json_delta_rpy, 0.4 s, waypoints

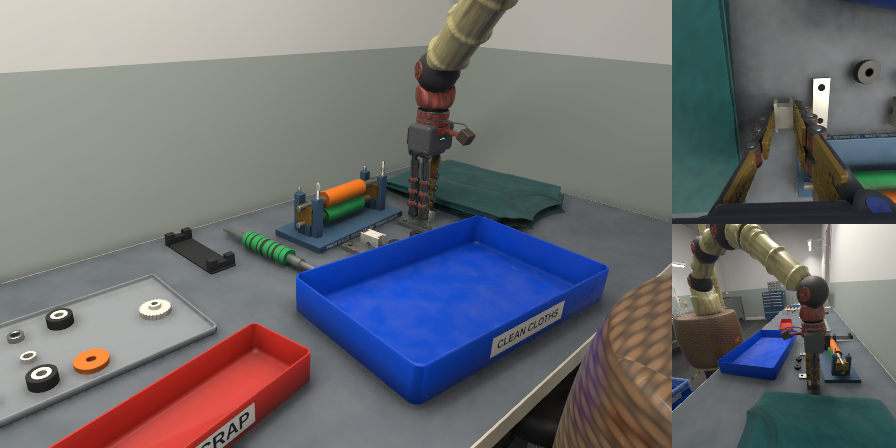R 727 -328 31, 1 0 -100, -17 99 0, 25. Base. Camera 28 470 434, 72 -58 -39, -62 -79 2

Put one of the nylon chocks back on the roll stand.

{"arm": {"position": {"x": 12.4, "y": 10.2, "z": 146.9}, "grip": 0.10}, "base": {"forward": 0.2, "left": 0.1, "turn_left": 0.0}}
